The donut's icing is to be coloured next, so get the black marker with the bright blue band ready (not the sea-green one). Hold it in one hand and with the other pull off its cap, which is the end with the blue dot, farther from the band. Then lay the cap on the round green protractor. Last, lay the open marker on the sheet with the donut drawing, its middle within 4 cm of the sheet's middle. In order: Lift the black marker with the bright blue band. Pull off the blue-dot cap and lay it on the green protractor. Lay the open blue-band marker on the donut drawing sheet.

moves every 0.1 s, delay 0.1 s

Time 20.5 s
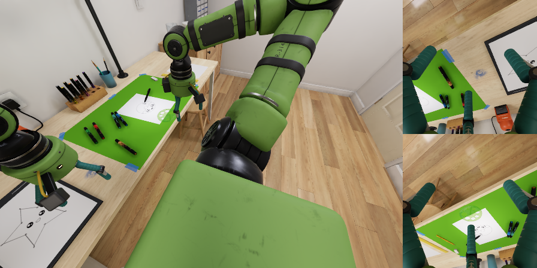C551 R487587348500600500465500406102e553511335 L426587279500600500465500406102e411541212

hold
Re502504502
Re504511505
Re506518508
R497501501500502501460e505521510
R487504504499508504460
R476508507498514507460
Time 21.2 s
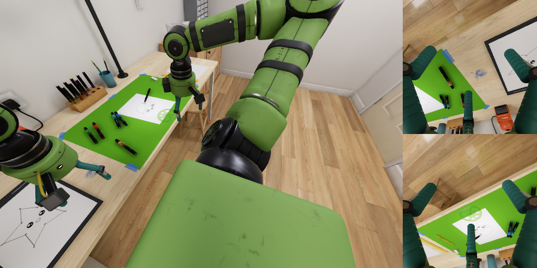C551 R487587348500600500464500407093e555515337 L426587279500600500465500406102e411541212

R467510509498519510460
R463512510498522511500
R462512511498523511500
R462511511498523512500
R462511511498523512500
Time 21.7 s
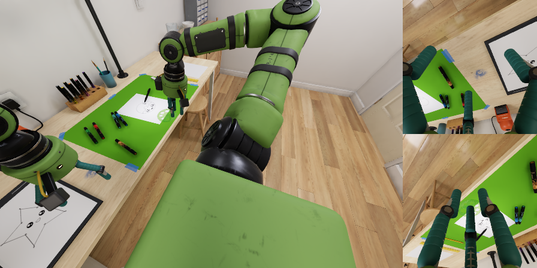C551 R476591352488599499443492418030e551521343 L426587279500600500465500406102e411540212

R462511511498523512500
R462512511498522512500
R462511511498522512500
R462511511497522512500
R462511511497523512500
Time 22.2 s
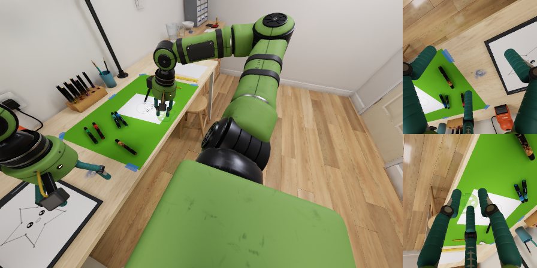C551 R460595356472596502423479440030e545529349 L426587279500600500465500406102e411540212

R462511512498523512500
R462511512498523512500
R462511512498523512500
R463511512498523512500
R463512512498523512500
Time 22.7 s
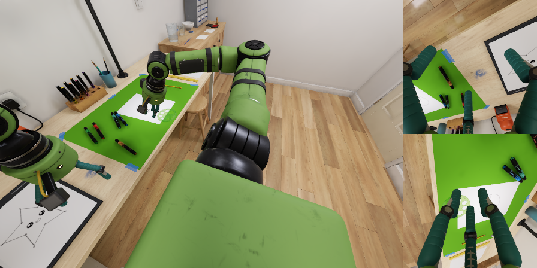C551 R445600361459591510413464467030e538545354 L426587279500600500465500406102e411540212

R463511512498523512500
R462511511498523512500
R462511511498523512500
R462511511498523512500
R463511512498523511500
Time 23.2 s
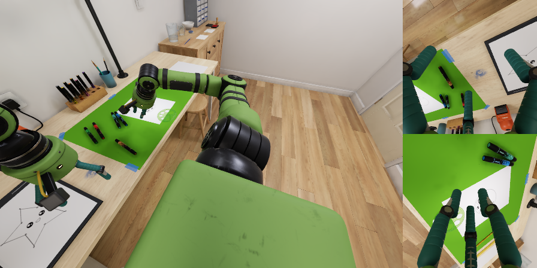C551 R430604365450584521414449497030e528570354 L426587279500600500465500406102e411540212

R463511512498523511500
R463511512498523511500
R464511511499523512500
R464511512499523512500
R464511512499522512500
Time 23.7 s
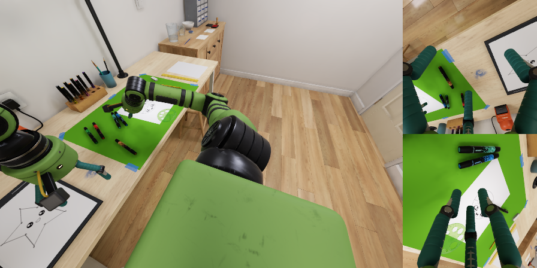C551 R415609370447577535426437525030e513584349 L426587279500600500465500406102e411540212

R465511512498522511500
R467510511498520511500
R472509509499517509500
R482506506500511506500
R491503503500506503500
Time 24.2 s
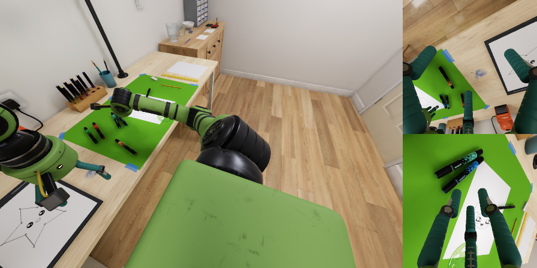C551 R402613375448570549447429546030e499592342 L426587279500600500465500406102e411540212

hold
hold
hold
R498510500e500500500
R496521499
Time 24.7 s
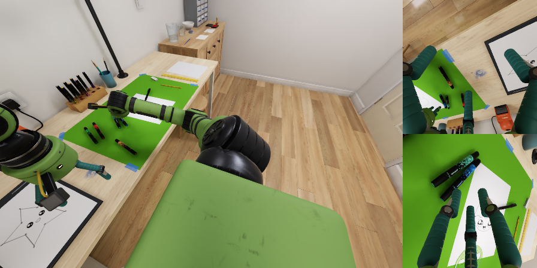C551 R399615375449569551452427549030e496593340 L426587279500600500465500406102e411540212

R495531500
R495534499
R497532499
R499528500
R499522500
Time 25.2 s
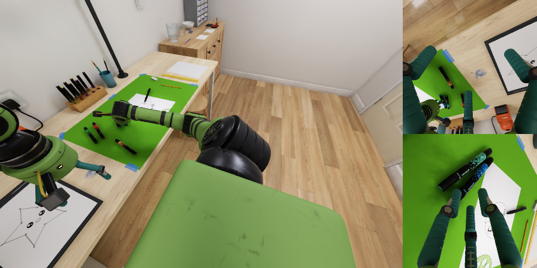C551 R398626375449569551452427549030e496596338 L426587279500600500465500406102e411541212

R500517500
R500511500
hold
hold
hold
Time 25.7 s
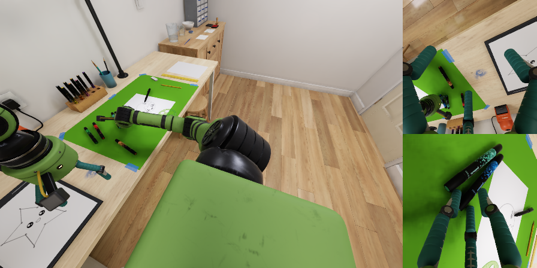C551 R397631375449569551452427549030e496598336 L426587279500600500465500406102e411541212

R500501500500500500470
hold
hold
R500500500
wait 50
R500490500 L500500500500500500460
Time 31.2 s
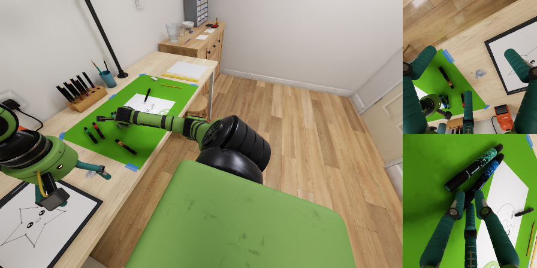C551 R398631375449569551452427549018e496598336 L426587279500600500465500406102e411541212

R500479500500499500500e500492507 L500500500500500500460
R503466498499496500500e506486513 L500500500500500500460
R508460496499491500500 L500500502501500500460
R514465494498485500500 L497503510507500498474
R518474492497481500500 L495507521514501496500
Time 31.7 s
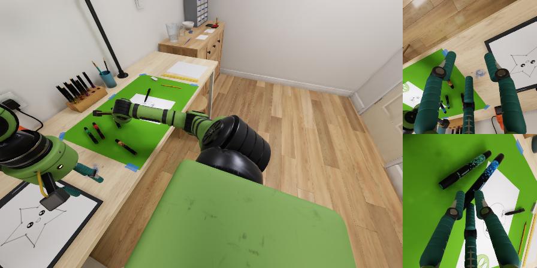C551 R399621374446569548449427546018e497595339 L426588280500600500465500406045e411541212

R520484490496478500500 L492511529520501494500
R520489489496476501500 L491513534523501494500
R521492488496476501500 L490513535524501494500
R522493488496476501500 L491512535525501494500
R522493488496476501500 L491511535525501494500
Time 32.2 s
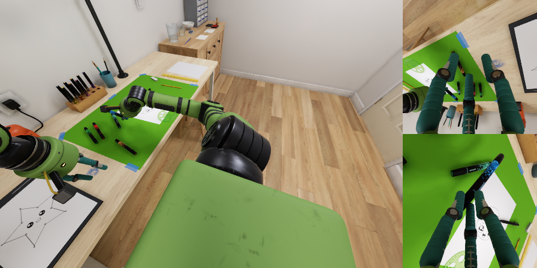C551 R407615370434570526437429532018e511589346 L423592291508596527465528411040e409548208

R522493489496476501500 L491511535525501493500
R522493489496475501500 L490511535525501493500
R522493489496476501500 L490511535525501493500
R522493490496476501500 L490511535525501494500
R522493489497476501500 L490510535525500494500
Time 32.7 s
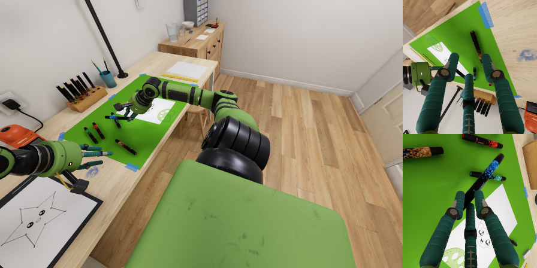C551 R416612366429570499430430514018e523580351 L420597305517581557467559426040e408562204

R523493489497476500500 L490510535525500494500
R523493489497476500500 L490510535525501494500
R523493489496476501500 L491511534525501493500
R523493488496475501500 L490510534525501494500
R523493488496475501500 L490510532523500494500
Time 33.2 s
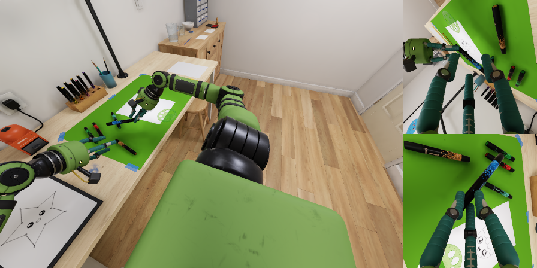C551 R425610362433569473430429494018e528576352 L416601319524555580473583451040e412577205

R523493488496475501500 L491509529521500495500
R523493489496476501500 L494507520515499496500
R522493489496477501500
R517495492497483500500
hold
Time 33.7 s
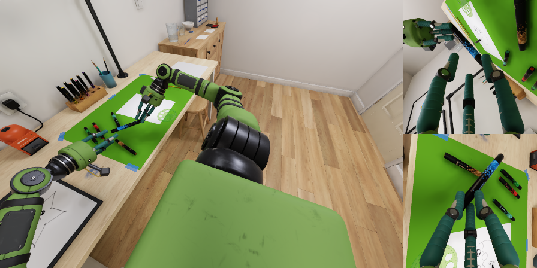C551 R434607357445566449436427475018e527577352 L413604328527535590478593471040e421588211

hold
R501500500500499500500
R500500500
hold
hold
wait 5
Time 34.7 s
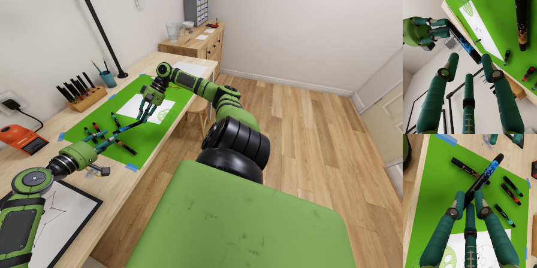C551 R436606356448566446437427472018e525577352 L413603328527534590478593471040e421588211

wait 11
L502503508
L505507516499499500500
L507509522
L507509522
L506508519
L505506515
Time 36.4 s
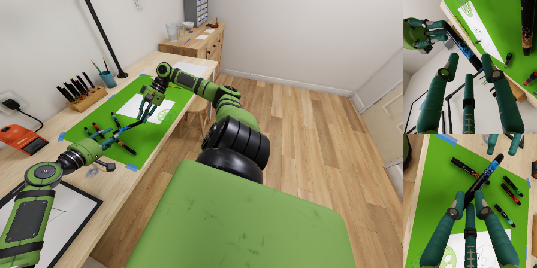C551 R436606356448566446437427472018e525577352 L415606334526535590478593470040e424588217

hold
L502502505
hold
hold
hold
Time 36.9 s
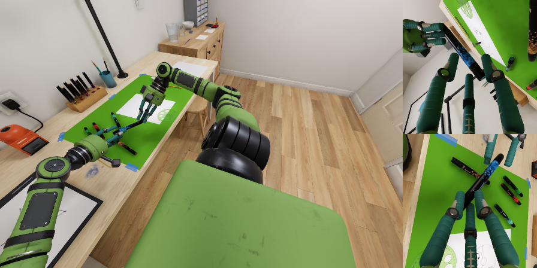C551 R436606356448566446437427472018e525577352 L416607338526535590478593470040e426587221

L500500500500500500460
hold
hold
hold
hold
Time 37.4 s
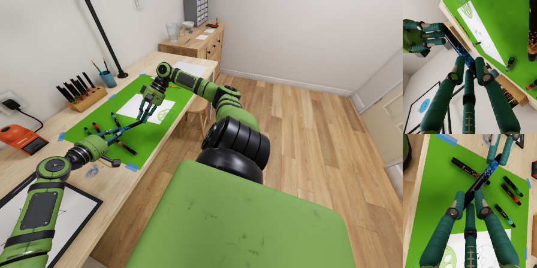C551 R436606356448566446437427472018e525577352 L416607338526535590478593470019e426587221

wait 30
R504500503
R509500506
R516501512
R522502518e514488502 L498501499500499500500
R528503525501501500500e516486502 L496501498e496499496
R528505529502502500500
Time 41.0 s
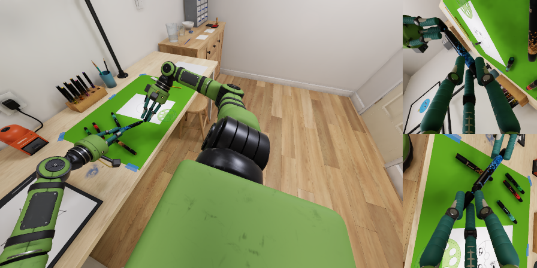C551 R441607360448566446438427472018e528575352 L416607338526535590478593470019e426587221

R525511538504504501500
R519516545507506503500
R513521549508507503500
R509522548509507504500
R508521545508507503500
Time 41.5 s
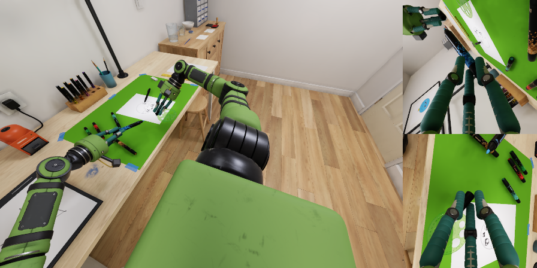C551 R449612376442567454438427471018e531573352 L416607338526535590478593470019e425586221

R507520542508507503500
R507521536507506502500
R505522531506505502500
R503524522504504502500
R502524514503503501500
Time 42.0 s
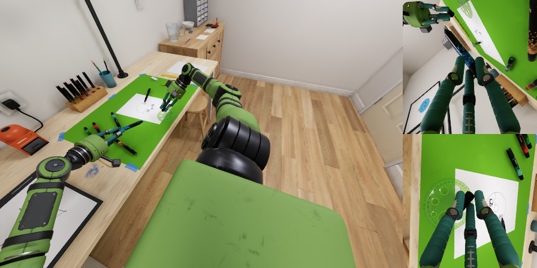C551 R452620392436569465439427469018e525576352 L416607338526535590478593470019e425586221

R501524507
R500521503
R500518501
R500514500
R500509500
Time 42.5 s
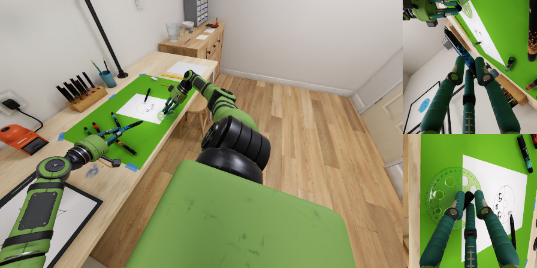C551 R452629394435569468438427469018e521579351 L416607338526535590478593470019e425586221

hold
hold
hold
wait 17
R500500500500500500510
R500500500500500500507
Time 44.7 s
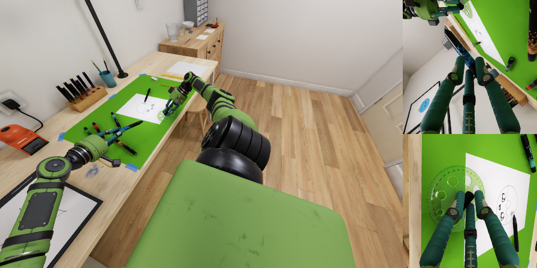C551 R452630394435569468438428469018e520580351 L416607338526535590478593470019e425586221

hold
R500499500
hold
R502492501
R504484501
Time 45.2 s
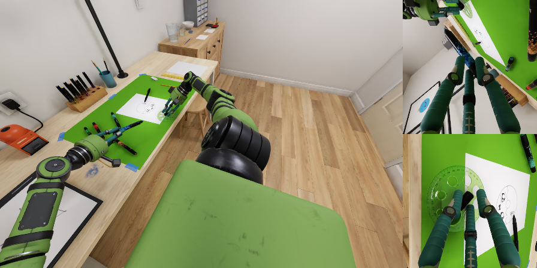C551 R452630394435569468438428469025e520580351 L416607338526535590478593470019e425586221

R501473495499499500500
R496466484497497499513
R487463469496496499500e520487503
R479464456494494498500e517488502
R474466448493493498500
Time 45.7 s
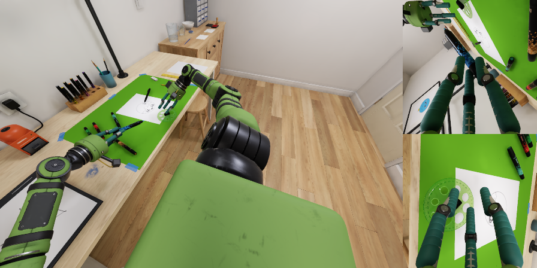C551 R450619389437569464438427469038e525577352 L416607338526535590478593470019e425586221

R472468445492493498500
R473470447492493498500
R475472450493493498500
R477475456494494499500
R480478461495495499500
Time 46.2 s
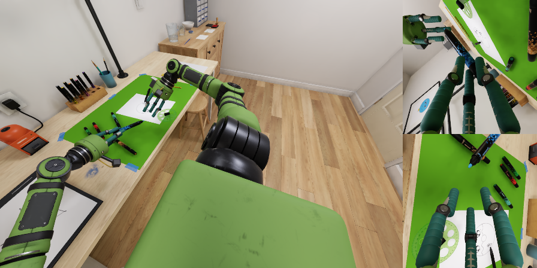C551 R440607368443567452439427471038e528574352 L416607338526535590478593470019e425586221

R483482468495496499500
R486484473496496499500
R490490482497497500500
R495494490
hold
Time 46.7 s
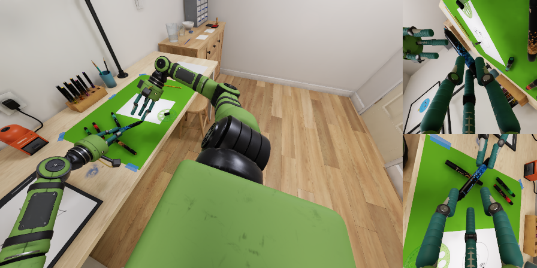C551 R434600357446565446439426471038e524575353 L416607338526535590478593470019e425586221

hold
hold
R495506496
R490511491501499501500
R487515488
R486515488
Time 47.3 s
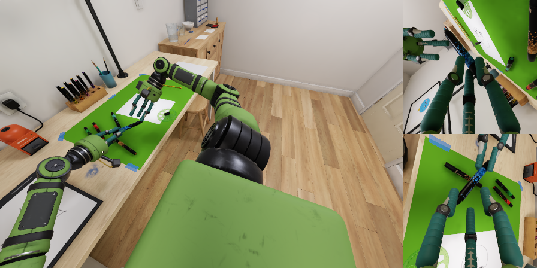C551 R433601355446564445440425471038e523576352 L416607338526535590478593470019e425586221

R489513489501499501500
R491510491
hold
R497503497
hold
